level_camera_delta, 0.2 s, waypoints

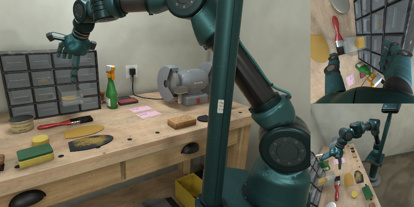R -346 125 910, -48 78 40, -37 -59 72, 118, tips 0 -76 144, 35 59 147, 12 59 147, -12 60 147, -35 58 147. Camera 379, 0 30 95, 100 0 0

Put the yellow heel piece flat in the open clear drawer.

R520491466481498497508t500500500i500512500m500513500r500511500l500513500
